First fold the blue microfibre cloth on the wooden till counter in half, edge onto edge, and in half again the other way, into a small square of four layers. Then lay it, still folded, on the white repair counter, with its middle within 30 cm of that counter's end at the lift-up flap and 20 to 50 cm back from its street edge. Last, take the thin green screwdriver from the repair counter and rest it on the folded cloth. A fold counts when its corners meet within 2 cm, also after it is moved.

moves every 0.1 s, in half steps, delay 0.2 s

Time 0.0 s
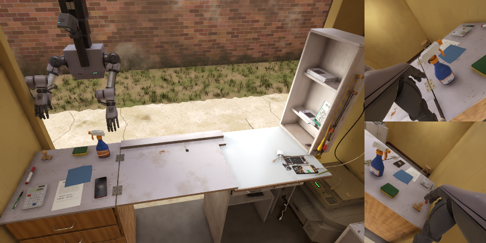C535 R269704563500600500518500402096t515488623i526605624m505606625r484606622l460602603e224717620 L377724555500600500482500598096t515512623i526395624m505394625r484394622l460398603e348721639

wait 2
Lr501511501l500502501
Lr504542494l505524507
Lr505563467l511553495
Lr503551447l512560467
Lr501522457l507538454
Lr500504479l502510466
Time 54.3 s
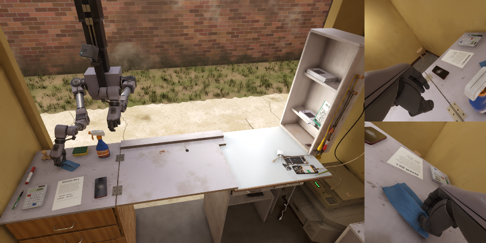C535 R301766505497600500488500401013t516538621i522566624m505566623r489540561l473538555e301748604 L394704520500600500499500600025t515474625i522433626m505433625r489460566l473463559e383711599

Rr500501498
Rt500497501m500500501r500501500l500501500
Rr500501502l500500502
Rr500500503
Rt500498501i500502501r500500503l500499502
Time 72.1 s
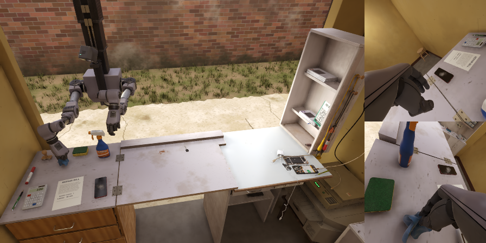C535 R308749502470594515585534460000t514536625i521549625m505548625r488543556l472540551e298713579 L396704510500600500499500600025t515474625i522433626m505433625r489460566l473463559e385711590

hold
hold
hold
hold
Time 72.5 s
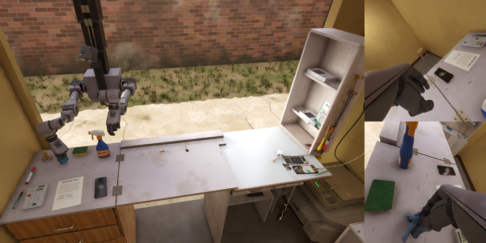C535 R308746502468594515584535460000t514536625i521549625m505548625r488543556l472540551e298710579 L396704510500600500499500600025t515474625i522433626m505433625r489460566l473463559e385711590

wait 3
B507501500
B520502500
B533504500
B534504500
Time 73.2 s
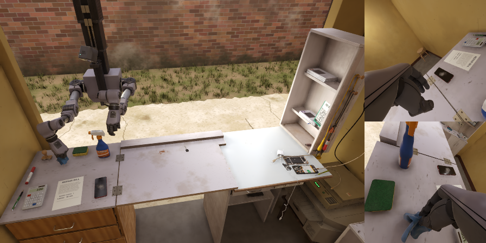C535 R308747501468594515584535460000t514536625i521549625m505548625r488543556l472540551e299710579 L396704509500600500499500600025t515474625i522433626m505433625r489460566l473463559e385711589

B523503500
hold
R497506510
hold
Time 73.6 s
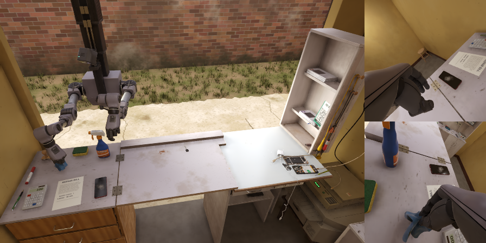C535 R311746488468594515585535460000t514536625i521549625m505548625r488543556l472540551e301710567 L399703496500600500499500600025t515474625i522433626m505433625r489460566l473463559e388711577

hold
hold
hold
hold
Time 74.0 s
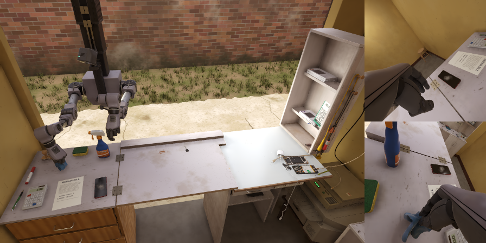C535 R311746490468594515585535460000t514536625i521549625m505548625r488543556l472540551e301710567 L399704497500600500499500600025t515474625i522433626m505433625r489460566l473463559e388711577

R496500501500494504500
R493500503501488508500
R489502504503482514500
R485502506503476520500
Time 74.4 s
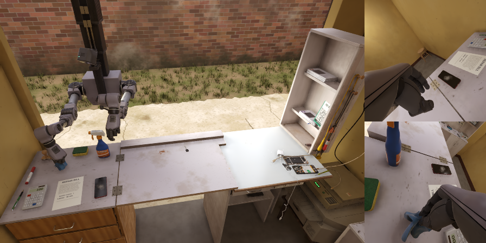C535 R310746490465593514585538463000t514536625i521549625m505548625r488543556l472540551e302709567 L399704497500600500499500600025t515474625i522433626m505433625r489460566l473463559e388711577

R484502504502472523500
R482502505502472523500
R481502507502472523500
R481502507502472523500
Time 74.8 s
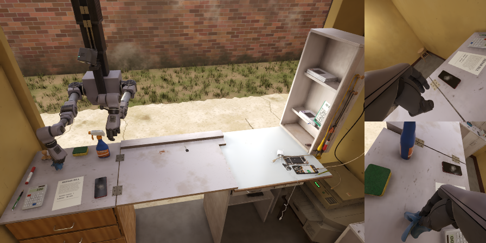C535 R306747491450586508584551480000t514536625i521549625m505548625r488543556l472540551e304702567 L399704497500600500499500600025t515474625i522433626m505433625r489460566l473463559e388711577

R481504507504470522500
R481502507502472523500
R481504507502472523500
R482508509504472522500
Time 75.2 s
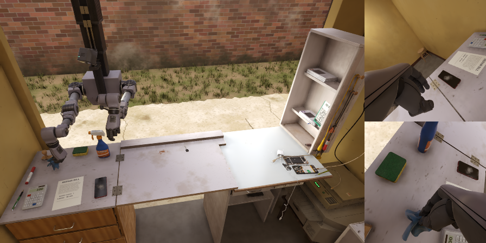C535 R302747492438578499578562496000t514536625i521549625m505548625r488543556l472540551e306702567 L399704497500600500499500600025t515474625i522433626m505433625r489460566l473463559e388711577

R486508508502476523500
R491514505502480521500
R502524506500488517500
R510530505499496513500
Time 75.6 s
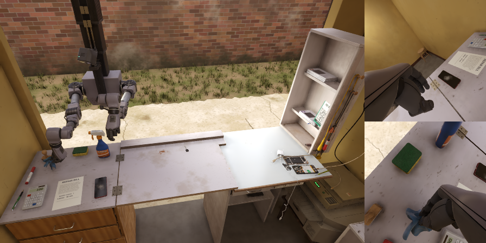C535 R298748493426566487565575511000t514536625i521549625m505548625r488543556l472540551e309712569 L399704497500600500499500600025t515474625i522433626m505433625r489460566l473463559e388711577

R517528504500500504500
R519526504501500497500
R519522504502500493500
R519520504502500493500
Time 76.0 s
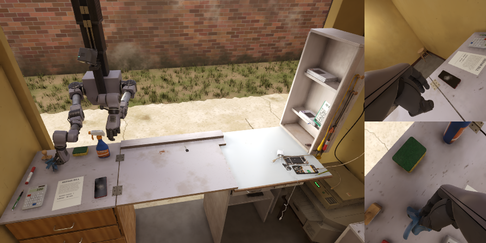C535 R300753493423563485561578512000t514536625i521549625m505548625r488543556l472540551e311715570 L399704497500600500499500600025t515474625i522433626m505433625r489460566l473463559e388711577

R514512503
R507506502501500497500
R500500500499500498500
hold
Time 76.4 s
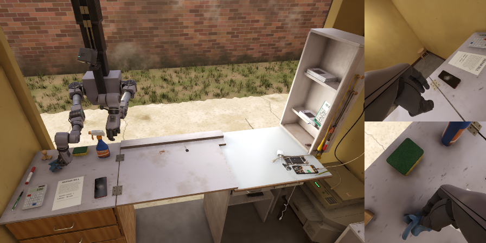C535 R304756494426565485564576513000t514536625i521549625m505548625r488543556l472540551e312717571 L399704497500600500499500600025t515474625i522433626m505433625r489460566l473463559e388711577

hold
hold
R499498498
R497488493
R494480485495498498500
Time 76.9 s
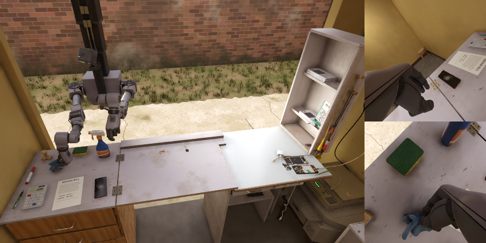C535 R304756494426566485565575513000t514536625i521549625m505548625r488543556l472540551e312717571 L399704497500600500499500600025t515474625i522433626m505433625r489460566l473463559e388711577

R487480477484496498500
R481492473475494497500
R476498471470494494500
R473498468465492492500
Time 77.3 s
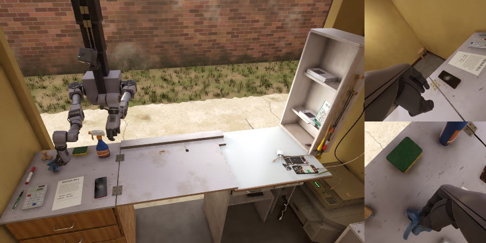C535 R302753490427566479565575509000t514536625i521549625m505548625r488543556l472540551e311719571 L399704497500600500499500600025t515474625i522433626m505433625r489460566l473463559e388711577

R472498466463492493500
R475502469464492495500
R481504477471494496500
R486508490480496497500
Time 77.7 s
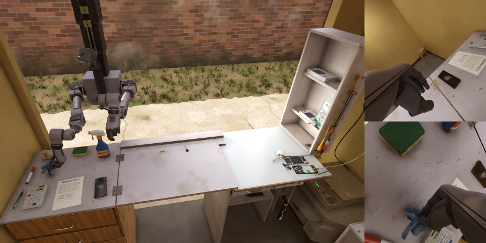C535 R297753483432562460569572494000t514536625i521549625m505548625r488543556l472540551e308732574 L399704497500600500499500600025t515474625i522433626m505433625r489460566l473463559e388711577

R495512504489496498500
R499516515496498500500
R504520522
R503518520
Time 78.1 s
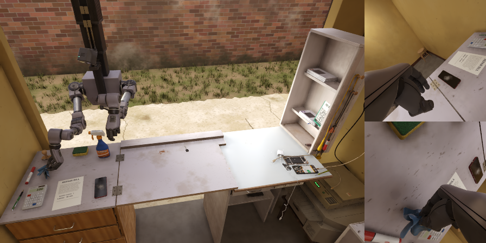C535 R294754481435558450571569487000t514536625i521549625m505548625r488543556l472540551e307739577 L399704497500600500499500600025t515474625i522433626m505433625r489460566l473463559e388711577

R501510513
R500504504
hold
hold
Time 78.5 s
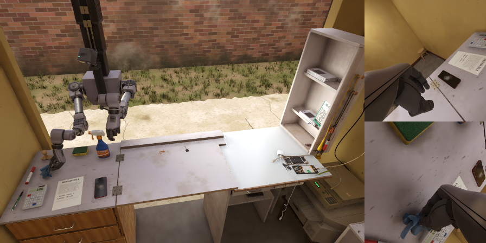C535 R295757485435557450571569487000t514536625i521549625m505548625r488543556l472540551e308744580 L399704497500600500499500600025t515474625i522433626m505433625r489460566l473463559e388711577

hold
R505500502508500503500
R510498505515500507500
R517494506525502510500
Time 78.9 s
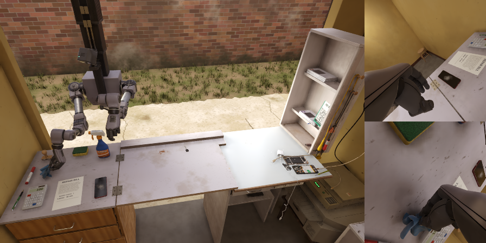C535 R295757485435557450571569487000t514536625i521549625m505548625r488543556l472540551e308744580 L399704497500600500499500600025t515474625i522433626m505433625r489460566l473463559e388711577

R521496509530502510500
R523496510529500508500
R521500511524500506500
R523504510519500504500
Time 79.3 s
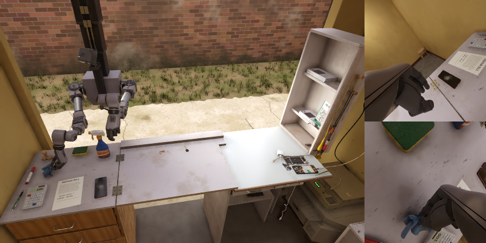C535 R298757487430561462566575500000t514536625i521549625m505548625r488543556l472540551e311732575 L399704497500600500499500600025t515474625i522433626m505433625r489460566l473463559e388711577

R523506509515500501500
R524506508513500499500
R522506507513498499500
R515504505
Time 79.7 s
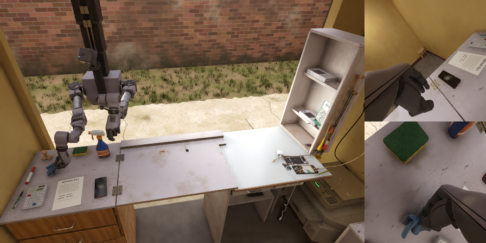C535 R303758489429564470564576510000t514536625i521549625m505548625r488543556l472540551e313725573 L399704497500600500499500600025t515474625i522433626m505433625r489460566l473463559e388711577

hold
hold
hold
hold
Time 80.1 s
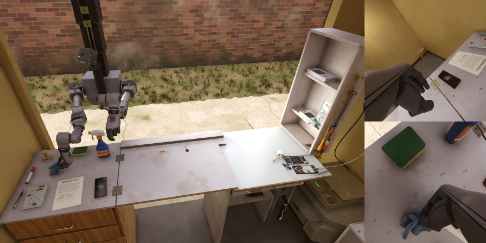C535 R306758490429565472564576514000t514536625i521549625m505548625r488543556l472540551e313722573 L399704497500600500499500600025t515474625i522433626m505433625r489460566l473463559e388711577

R508504505503500497500
R517508511508500493500
R522510513508500488500
R519508512508500486500
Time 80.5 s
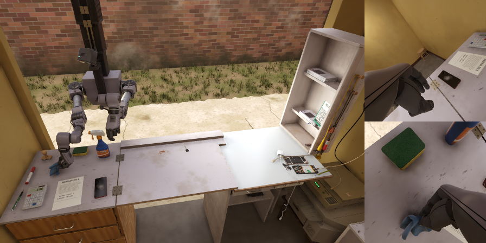C535 R307759491430566473565574515000t514536625i521549625m505548625r488543556l472540551e313722573 L399704497500600500499500600025t515474625i522433626m505433625r489460566l473463559e388711577

R518508513511500483500
R518508514512498481500
R518508513512498476500
R518508514512500476500
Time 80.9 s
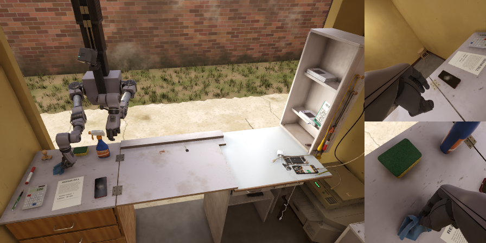C535 R311761494438575478572566520000t514536625i521549625m505548625r488543556l472540551e313722572 L399704497500600500499500600025t515474625i522433626m505433625r489460566l473463559e388711577

R518506514512500474500
R516504513512500474500
R512504510509500479500
R510502509507500485500
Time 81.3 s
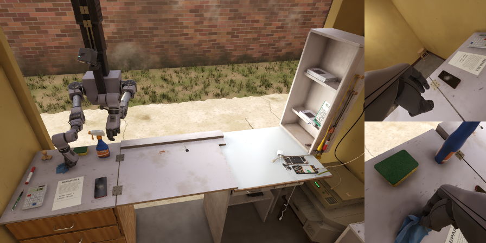C535 R316763497452586484582550526000t514536625i521549625m505548625r488543556l472540551e311723572 L399704497500600500499500600025t515474625i522433626m505433625r489460566l473463559e388711577

R507502506505500490500
hold
hold
hold
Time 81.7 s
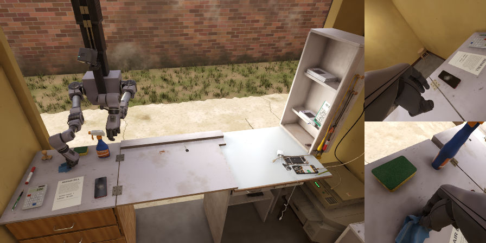C535 R318764498461591488587541528000t514536625i521549625m505548625r488543556l472540551e308724571 L399704497500600500499500600025t515474625i522433626m505433625r489460566l473463559e388711577

hold
R500494500e500494500 L500492500e500492500
R500480500e500482500 L500480500e500480500
R500466500e500468500 L500464500e500466500
R500454500e500456500 L500454500e500454500
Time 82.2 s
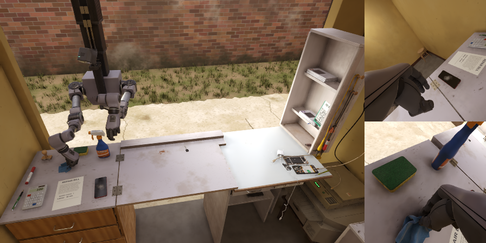C535 R318762498461591488587541528000t514536625i521549625m505548625r488543556l472540551e308722571 L399702497500600500499500600025t515474625i522433626m505433625r489460566l473463559e388709577

R500444500e500450500 L500444500e502444499
R500448500e500450500 L500448500e500448500
R501452497e500452500 L500452500e500452500
R500460500e500458500 L500460500e500460500
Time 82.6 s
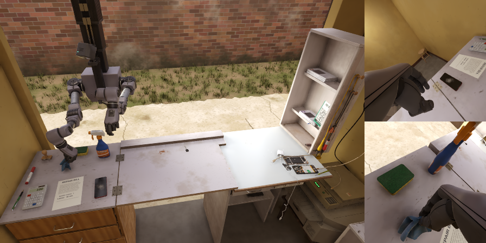C535 R318752498461591488587541528000t514536625i521549625m505548625r488543556l472540551e308713571 L399691497500600500499500600025t515474625i522433626m505433625r489460566l473463559e388699577

R500460500e500462500 L500462500e500460500
R500462500e500462500 L500464500e500462500
R500462500e500462500 L500464500e500464500
R500464500e501464502 L500464500e500464500
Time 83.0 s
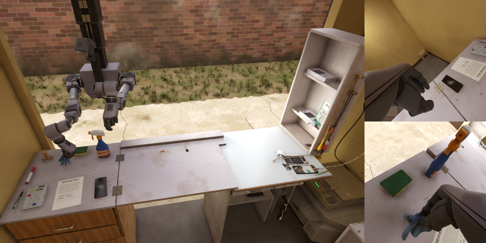C535 R318744498461591488587541528000t514536625i521549625m505548625r488543556l472540551e308706571 L399684497500600500499500600025t515474625i522433626m505433625r489460566l473463559e388693577

R500464500e501464502 L500462500e500462500
R500466500e500464500 L500464500e500464500
R500464500e500464500 L500464500e500464500
R500464500e500464500 L500464500e500464500
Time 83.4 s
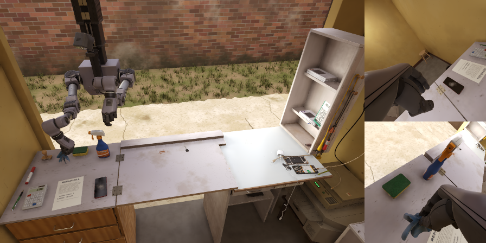C535 R318736498461591488587541528000t514536625i521549625m505548625r488543556l472540551e308698571 L399676497500600500499500600025t515474625i522433626m505433625r489460566l473463559e388685577

R500468500e501466502 L500468500e500468500
R500480500e501472502 L500480500e499478503
Re501484502
hold
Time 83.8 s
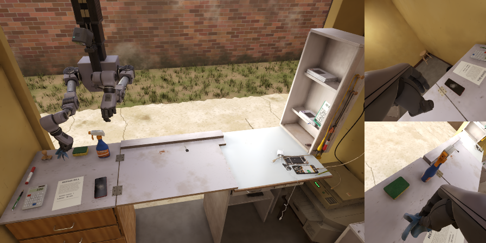C535 R318729498461591488587541528000t514536625i521549625m505548625r488543556l472540551e308691571 L399669497500600500499500600025t515474625i522433626m505433625r489460566l473463559e388678577

hold
hold
hold
hold
